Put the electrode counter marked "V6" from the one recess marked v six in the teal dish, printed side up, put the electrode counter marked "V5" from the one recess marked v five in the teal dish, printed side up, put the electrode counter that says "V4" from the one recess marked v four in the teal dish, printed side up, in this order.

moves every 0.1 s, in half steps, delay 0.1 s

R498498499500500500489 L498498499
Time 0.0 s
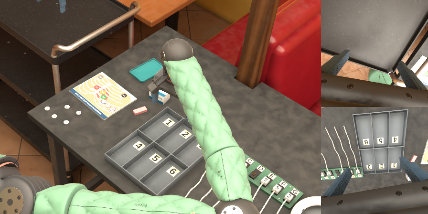C545 R523788531500600500418500557110e552755410 L411803682500600500582500443110e292763642

R490504510500510500500
R477516525500526500478
R463528542500536500500
R454534550500538500489e505470569 L497498500
R449538556500538500500e505468576
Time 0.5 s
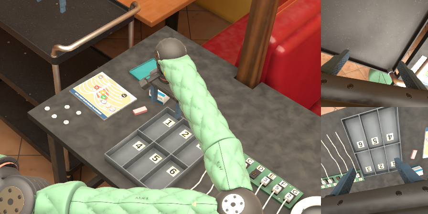C545 R517793538500600500431500572078e553753416 L411803682500600500582500443110e292763643

R447540558501538498489e505474582
R447542558501540498500e503474585
R450540557502540501489e498472587
R450540557502538501500
R449542559502538501489
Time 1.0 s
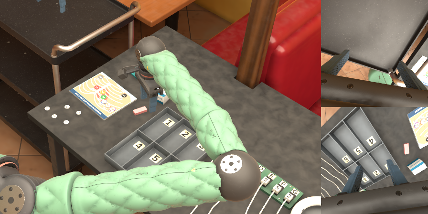C545 R503806556500600499465501594055e553743440 L411803682500600500582500443110e292763642

R449542559502538501500
R449540559500540500490e488482599
R451540556501538498500e485484597
R451540556503538500492e483488593
R449544556502538501500
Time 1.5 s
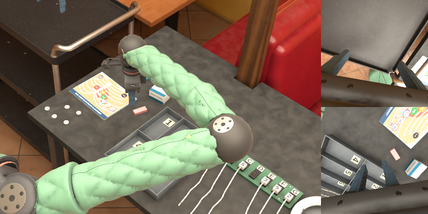C545 R491817570500600499497501600026e551739459 L411803682500600500582500443110e292763642

R451546556502538501500
R455548554502538501500
R455552551502540501500e476508592
R462554543501538498500e477510585
R469558534501538498500e481516573
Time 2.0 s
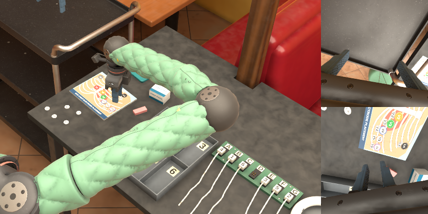C545 R478831586500600499534501594026e545738483 L411803682500600500582500443110e292763642

R481552520502538501500e487520554
R491542508502538501500
R497526500502528501500
R498510499
R500498497501504498500
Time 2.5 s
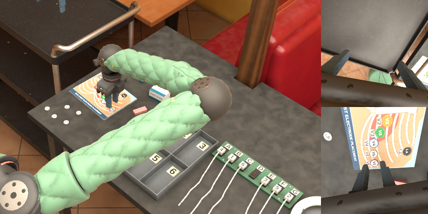C545 R474843590499600500561501579026e542740494 L411803682500600500582500443110e292763642

R500496497
hold
R501498498
hold
hold
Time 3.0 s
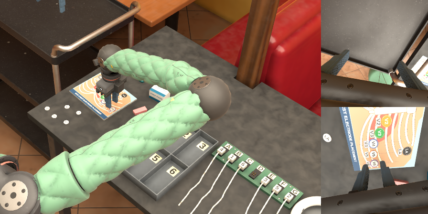C545 R474843590500600500561500579026e542740494 L411803682500600500582500443110e291763642

R501496496
hold
R501496496
hold
hold
R503514497
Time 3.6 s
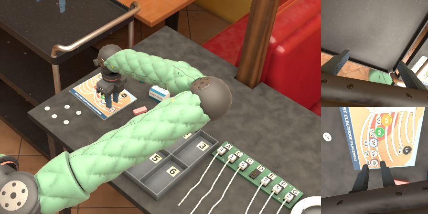C545 R474843590500600500561500579026e542740494 L411803682500600500582500443110e292763642

R504530495
R502528494
R501516496
R501508496
hold
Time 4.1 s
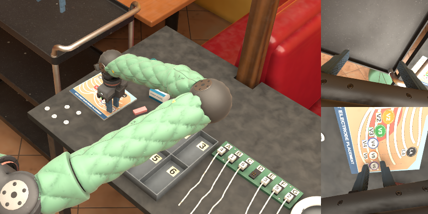C545 R475849590500600500561500579026e543743495 L411803682500600500582500443110e292763642

R500498497500500500497
hold
hold
R501498498502500501497
hold
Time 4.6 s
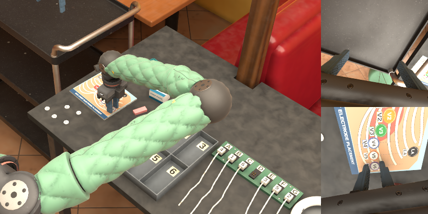C545 R475849590500600500561500579019e543743495 L411803682500600500582500443110e292763642

R500498497500500500497
hold
hold
hold
hold
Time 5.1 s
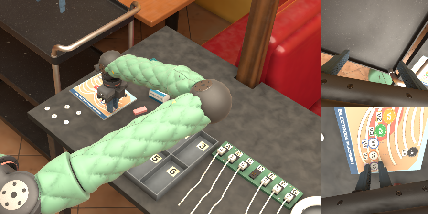C545 R475849590500600500561500579017e543743495 L411803682500600500582500443110e292763642

R501490498
R503478500e496496505
R511462515e494490508
R523454535e491494514
R539464563e490506528
R552484584e487522547
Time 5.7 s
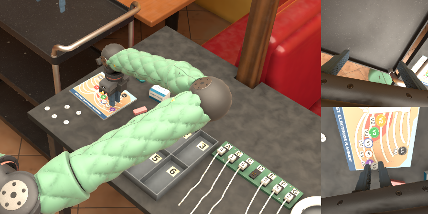C545 R477842593500600500561500579017e542740495 L411803682500600500582500443110e291763642

R557494594e485528555
R559498595e482530560
R559498592e480534562
R559496592e477536566
R559498592e473540571
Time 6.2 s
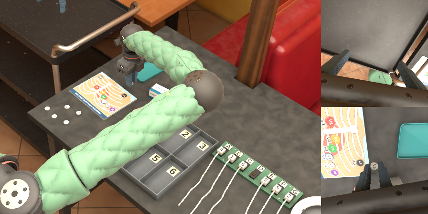C545 R493840618500600499561501579017e538745506 L411803682500600500582500443110e292763642

R560498594e470542571
R559500595e465546577
R552506587e462546575
R542520563
R526528537
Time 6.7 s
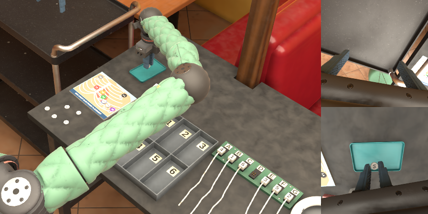C545 R508841644499600499561501579017e530753523 L411803682500600500582500443110e291763642

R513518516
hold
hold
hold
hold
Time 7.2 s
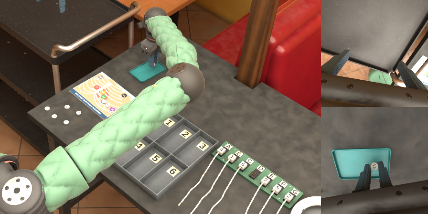C545 R512845649500600500561500579017e529757527 L411803682500600500582500443110e291763642

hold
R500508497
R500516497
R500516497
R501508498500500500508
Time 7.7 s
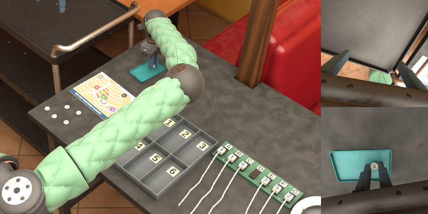C545 R512848649500600500561500579017e529759527 L411803682500600500582500443110e291763642

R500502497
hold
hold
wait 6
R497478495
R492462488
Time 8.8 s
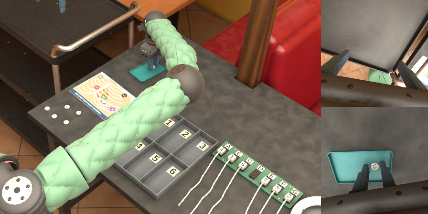C545 R512849649500600500561500579025e529759527 L411803682500600500582500443110e291763642

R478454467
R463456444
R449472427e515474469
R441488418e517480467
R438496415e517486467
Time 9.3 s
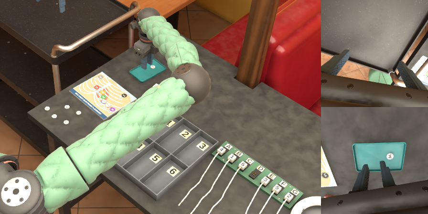C545 R504840639500600500561500579025e532751519 L411803682500600500582500443110e291763642

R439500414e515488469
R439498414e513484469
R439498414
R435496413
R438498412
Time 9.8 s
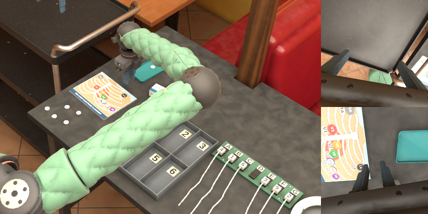C545 R487840616500600500561499579025e537743507 L411803682500600500582500443110e291763642

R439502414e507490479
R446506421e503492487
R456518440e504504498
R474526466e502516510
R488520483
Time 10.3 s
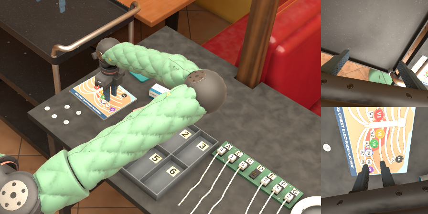C545 R471843595500600500561500579025e539740500 L411803682500600500582500443110e292763642

hold
hold
hold
R500508497
R501518498
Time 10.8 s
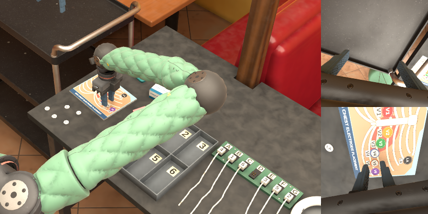C545 R470845594500600500561500579025e539740500 L411803682500600500582500443110e292763642

R501518498
R501512498
R501506496
hold
hold
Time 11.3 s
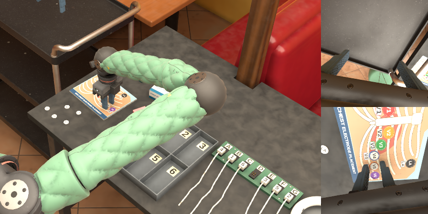C545 R471849594500600500561500579025e540742501 L411803682500600500582500443110e292763642

R500498497500500500497
hold
R500498497500500500497
hold
R500498497502500501497
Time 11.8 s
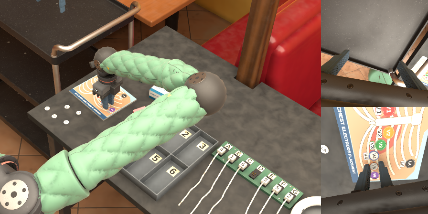C545 R471849594500600500561500579020e540742501 L411803682500600500582500443110e292763642

hold
R501498498500500500500
hold
hold
hold
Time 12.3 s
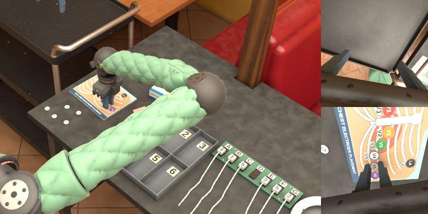C545 R471849594500600500561500579017e540742501 L411803682500600500582500443110e292763642

R500488497
R501478498
R510464510
R521456525
R537466546e493504518
R552482563e490514531
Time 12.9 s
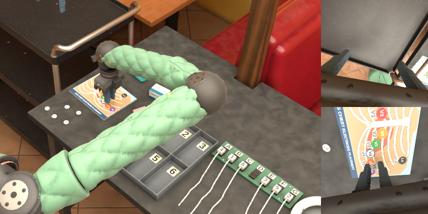C545 R473842597500600500561500579017e540741500 L411803682500600500582500443110e292763642

R560492572e491522536
R563496575e490528541
R563498575e489532545
R561496574e486534548
R558496574e483532548
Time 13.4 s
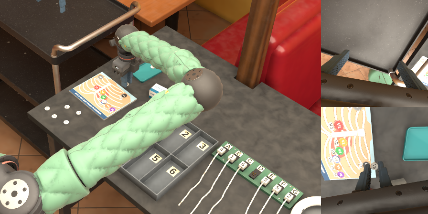C545 R490840619499600499561501579017e537745508 L411803682500600500582500443110e291763642

R560498575e480534553
R558502571
R555508566
R539518547
R522526526
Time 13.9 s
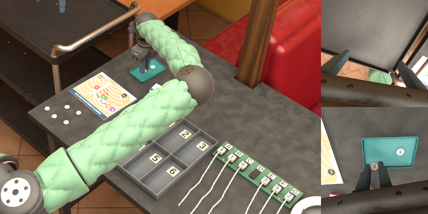C545 R505842638499600499561501579017e533753519 L411803682500600500582500443110e291763642

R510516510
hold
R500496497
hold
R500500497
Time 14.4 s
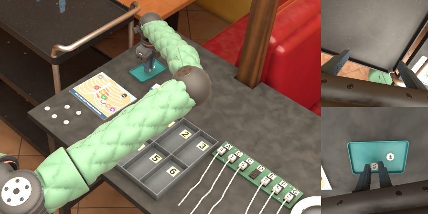C545 R507845641500600500561500579017e533754520 L411803682500600500582500443110e291763642

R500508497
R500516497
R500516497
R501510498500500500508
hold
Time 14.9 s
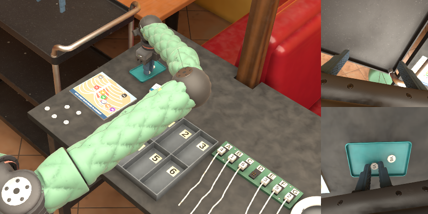C545 R507848641500600500561500579017e533756521 L411803682500600500582500443110e291763642

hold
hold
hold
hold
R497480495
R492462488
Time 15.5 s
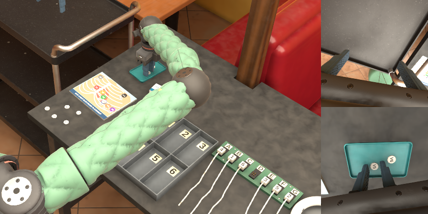C545 R507848640500600500561500579025e533756521 L411803682500600500582500443110e291763642

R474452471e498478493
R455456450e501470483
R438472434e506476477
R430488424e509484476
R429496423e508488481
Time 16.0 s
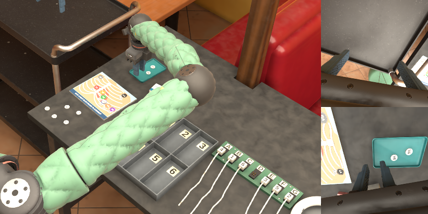C545 R496840629500600500561500579025e534748514 L411803682500600500582500443110e291763642

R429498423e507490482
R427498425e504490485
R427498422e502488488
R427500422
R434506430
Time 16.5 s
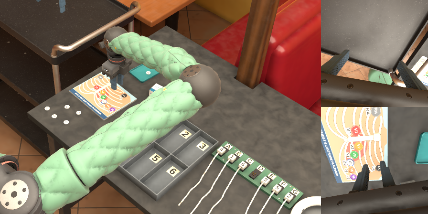C545 R474840607500600500561500579025e536740505 L411803682500600500582500443110e292763642

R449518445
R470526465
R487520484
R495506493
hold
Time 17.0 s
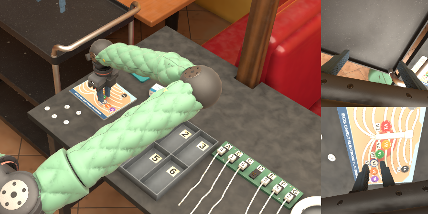C545 R467845599500600500561500579025e537741505 L411803682500600500582500443110e292763642

hold
R501508498e497510513
R501520498e497514516
R500520497
R500512497
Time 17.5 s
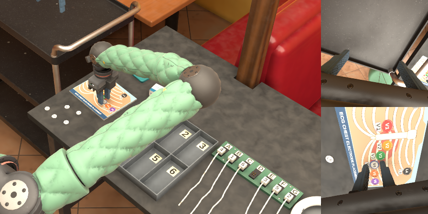C545 R467848599500600500561500579025e536741506 L411803682500600500582500443110e292764642

hold
hold
R501498498500500500497
hold
R501498498500500500497
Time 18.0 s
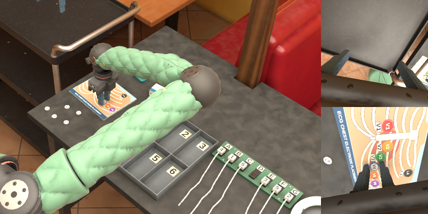C545 R467849599500600500561500579022e536742507 L411803682500600500582500443110e292763642

hold
R500498497502500501497
hold
hold
hold
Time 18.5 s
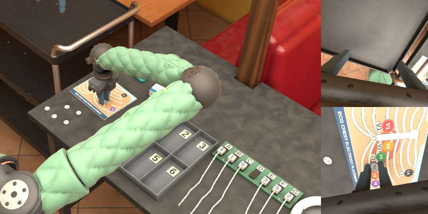C545 R467849599499600500561500579017e537742506 L411803682500600500582500443110e292764642

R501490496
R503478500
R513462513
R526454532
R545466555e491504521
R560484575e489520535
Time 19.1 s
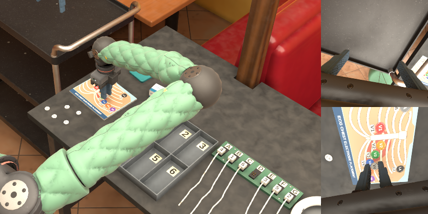C545 R469842602499600500561500579017e537740505 L411803682500600500582500443110e292763642

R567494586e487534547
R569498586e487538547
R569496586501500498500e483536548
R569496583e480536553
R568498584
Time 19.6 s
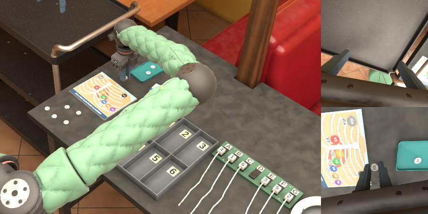C545 R487840625499600499561501579017e534745513 L411803682500600500582500443110e292763642

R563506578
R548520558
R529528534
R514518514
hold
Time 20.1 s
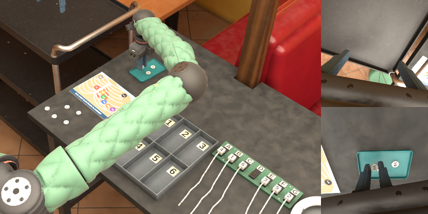C545 R501844643499600499561501579017e530754524 L411803682500600500582500443110e291763642

R500496497
hold
R501500498
R501508498
R500516497
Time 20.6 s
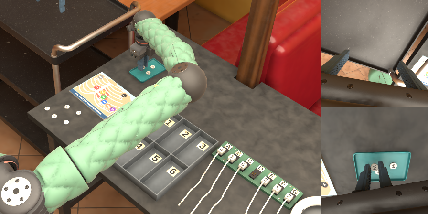C545 R502846644500600500561500579017e530755524 L411803682500600500582500443110e291763642

R500516497
R500510497500500500508
hold
hold
hold
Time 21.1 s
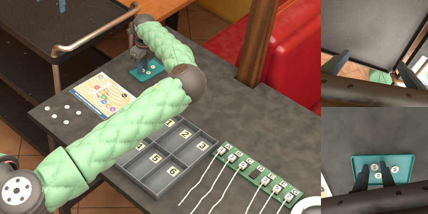C545 R502849644500600500561500579025e530756525 L411803682500600500582500443110e291763642

hold
hold
R500476497
R500450497500500500522e491490508
R500426497e489476504
R500412497500500500540e487472503
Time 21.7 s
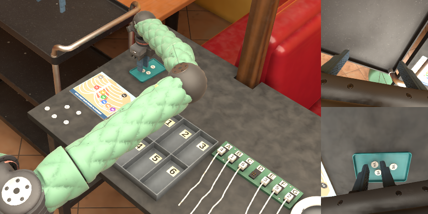C545 R502844644500600500561500579025e530754524 L411803682500600500582500443110e291763642

R500418497500500500525e489478501
R501434498e489488507
R501464498
R501486498
hold
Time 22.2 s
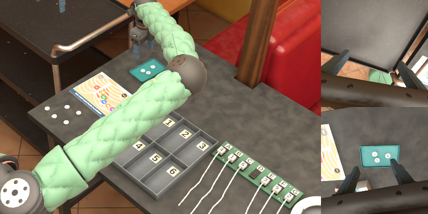C545 R502827644500600500561500579069e528745521 L411803682500600500582500443110e292763642

hold
hold
hold
hold
hold
